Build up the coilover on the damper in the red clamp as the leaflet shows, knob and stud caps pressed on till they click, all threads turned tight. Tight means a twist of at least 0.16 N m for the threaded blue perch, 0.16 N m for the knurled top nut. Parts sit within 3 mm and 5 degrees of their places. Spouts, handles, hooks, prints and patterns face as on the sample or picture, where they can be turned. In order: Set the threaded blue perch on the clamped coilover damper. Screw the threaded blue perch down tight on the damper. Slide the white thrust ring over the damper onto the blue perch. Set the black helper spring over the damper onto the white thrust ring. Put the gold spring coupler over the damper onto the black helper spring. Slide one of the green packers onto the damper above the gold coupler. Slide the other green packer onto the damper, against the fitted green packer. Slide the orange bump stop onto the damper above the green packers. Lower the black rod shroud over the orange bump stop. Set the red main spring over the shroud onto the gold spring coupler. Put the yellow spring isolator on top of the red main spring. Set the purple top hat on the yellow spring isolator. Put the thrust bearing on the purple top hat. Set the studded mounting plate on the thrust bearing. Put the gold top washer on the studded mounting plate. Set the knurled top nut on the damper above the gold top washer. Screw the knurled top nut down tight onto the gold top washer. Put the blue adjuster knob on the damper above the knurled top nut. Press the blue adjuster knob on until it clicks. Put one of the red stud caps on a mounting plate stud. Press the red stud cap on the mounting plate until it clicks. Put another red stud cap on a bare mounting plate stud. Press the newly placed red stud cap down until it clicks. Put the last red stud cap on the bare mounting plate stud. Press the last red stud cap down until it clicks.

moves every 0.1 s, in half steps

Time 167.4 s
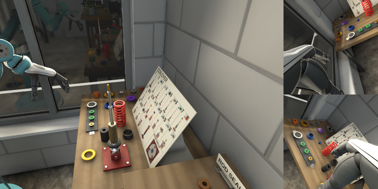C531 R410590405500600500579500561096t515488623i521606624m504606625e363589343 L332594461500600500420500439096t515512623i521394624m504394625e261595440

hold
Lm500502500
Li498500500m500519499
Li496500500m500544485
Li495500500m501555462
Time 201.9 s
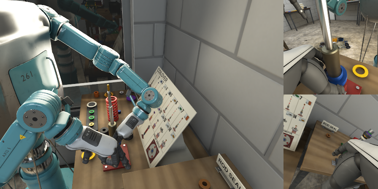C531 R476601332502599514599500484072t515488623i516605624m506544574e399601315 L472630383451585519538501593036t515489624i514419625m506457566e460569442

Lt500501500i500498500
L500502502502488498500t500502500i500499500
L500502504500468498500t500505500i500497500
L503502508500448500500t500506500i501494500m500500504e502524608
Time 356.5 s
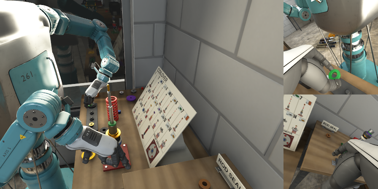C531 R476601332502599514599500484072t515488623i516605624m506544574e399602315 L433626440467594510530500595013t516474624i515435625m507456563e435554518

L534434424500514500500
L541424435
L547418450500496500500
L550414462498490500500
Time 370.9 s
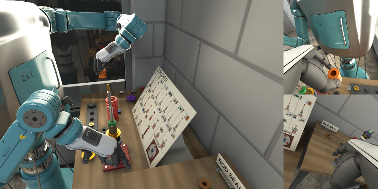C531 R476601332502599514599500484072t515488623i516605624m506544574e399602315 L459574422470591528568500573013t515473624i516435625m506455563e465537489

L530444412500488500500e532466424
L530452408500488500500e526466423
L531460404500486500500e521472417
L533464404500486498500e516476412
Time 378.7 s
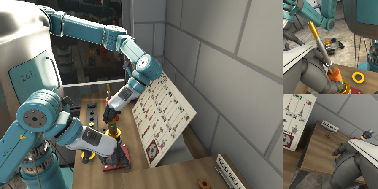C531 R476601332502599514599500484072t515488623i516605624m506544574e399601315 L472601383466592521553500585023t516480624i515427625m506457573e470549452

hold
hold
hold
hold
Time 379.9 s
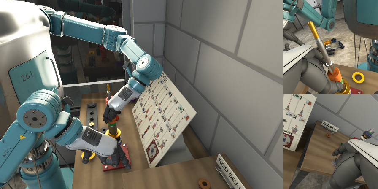C531 R476601332502599514599500484072t515488623i516605624m506544574e399601315 L472601383466592521553500585023t516480624i515427625m506457573e470549452

hold
hold
L508478495
L517454490
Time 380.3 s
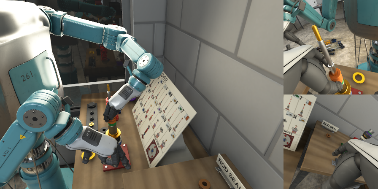C531 R476601332502599514599500484072t515488623i516605624m506544574e399601315 L473600383466591521553500585023t516480624i515427625m506457573e470548452

L524432485
L524420485500498498500t499502500i500497500
L515406490495498492500t499507500i500493500e508444503
L504398500490498487500i500493500e509440529
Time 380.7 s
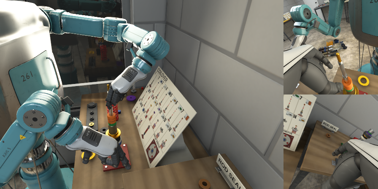C531 R476601332502599514599500484072t515488623i516605624m506544574e399601315 L477583380468593520552500585027t515482625i515424625m506457574e471539449

L494396517490498483500t500505500e506442554
L490402535492494485500m500500501e502448568
L487426564497490494500e497464583
L486458588501488506500e491486596
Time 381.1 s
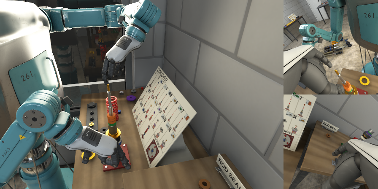C531 R476601332502599514599500485072t515488623i516605624m506544574e399601315 L475563389476596514548499588034t515487625i515419625m506457574e472528463

L485500596504482514500e485510598
L482536591506478513500e478526595
L481572565505476509500e475540581
L484596536503474506500e475548563
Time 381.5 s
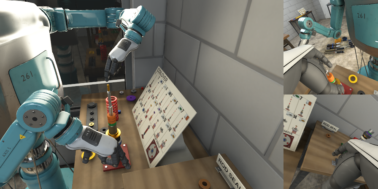C531 R476601333502599514599500485072t515488623i516605624m506544574e399601315 L472570405467594512535500594034t515487625i515419625m506457575e467533483

L486608520500474504500e477550547
L488612515500474502500e476548541
L485610514500474500500
L485610514500474500500
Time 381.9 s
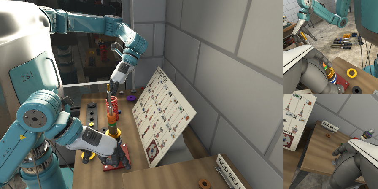C531 R476601332502599514599500484072t515488623i516605624m506544574e399602315 L468596408464593505514500599034t515487625i515419625m506457575e462543493

L485608514500474500500
L487608513500474500500
L485606514500476500500e476540517
L487598513500478500500e477534513
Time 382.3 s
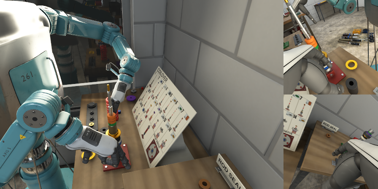C531 R476601332502599514599500484072t515488623i516605624m506544574e399602315 L465618411463593498496500600034t515487625i515419625m506457575e456553498

L491576509500482500500
L493552507500488500500
L496528504500494500500
hold
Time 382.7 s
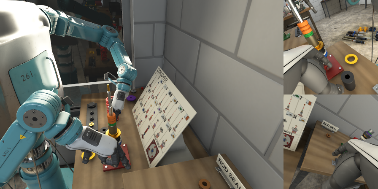C531 R476601332502599514599500484072t515488623i516605624m506544574e399601315 L464628412463593496488500599034t515487625i515419625m506457575e453558499

hold
hold
hold
L489516495
L477534493
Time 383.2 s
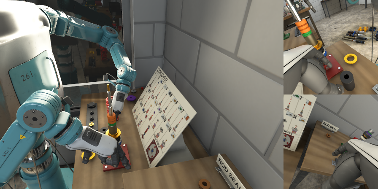C531 R476601332502599514599500484072t515488623i516605624m506544574e399601315 L463630412463593496488500599034t515487625i515419625m506457575e453559499

L473542491
L477540493
L481538494
L485534496
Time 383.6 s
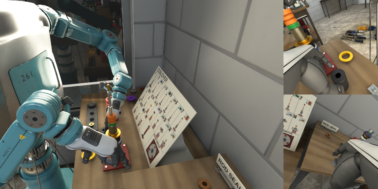C531 R476601332502599514599500484072t515488623i516605624m506544574e399601315 L458638410463593495488500599034t515487625i515419625m506457575e452564497

L490530499
L492526499
L494516499
hold
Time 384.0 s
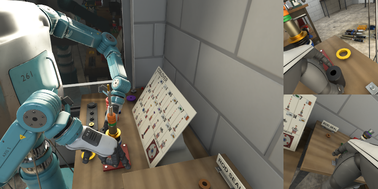C531 R476601332502599514599500484072t515488623i516605624m506544574e399601315 L456643410463593496488500599034t515487625i515419625m506457575e451567496

hold
Lt500497500i500503500
Lt500494500i500505500
Li500505500
Lt500496500i500505500
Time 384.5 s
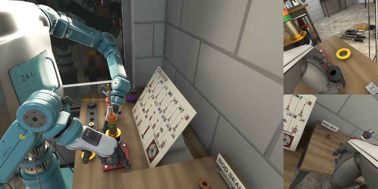C531 R476601332502599514599500484072t515488623i516605624m506544574e399601315 L456643410463593496488500599027t515482625i515424626m506457575e451567496

Lt500496500i500505500
Lt500496500i500505500
Lt500496500i500506500
Lt500499500i500502500
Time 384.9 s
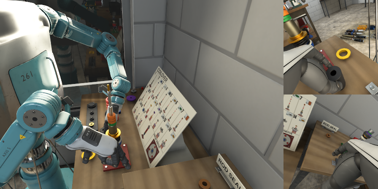C531 R476601332502599514599500484072t515488623i516605624m506544574e399601315 L456643410463593496488500599022t515480625i515428626m506457574e451567496

Lt500492498i501508498m500500499
Lt501485496i502515496m500500497
Lt501480495i502519495
Lm500500497
Lt502480495i503519495m500500497
Li503519495m500500497
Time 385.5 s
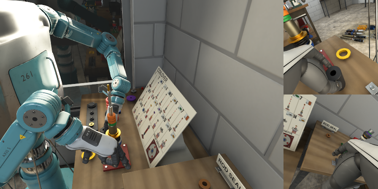C531 R476601332502599514599500484072t515488623i516605624m506544574e399601315 L456643410463593496488500599020t515478624i515430625m506457570e451567496

Lm500500497
hold
L500488500m500500497e506488503
L500466500e509476509
